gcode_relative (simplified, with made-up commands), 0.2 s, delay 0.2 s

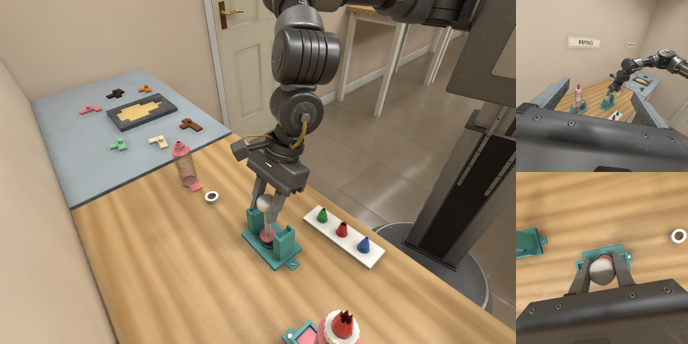R 644 -334 119, 36 -7 -93, -17 -99 1, 38. L 471 136 459, 53 -84 -7, -84 -53 -9, 110. Base. Camera 903 -94 536, -54 -52 -67, -66 75 -6

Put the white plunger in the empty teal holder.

T1 G91 G1 X-0.9 Y3.4 Z-1.1 A0.0 B0.0 C0.0 S27.8
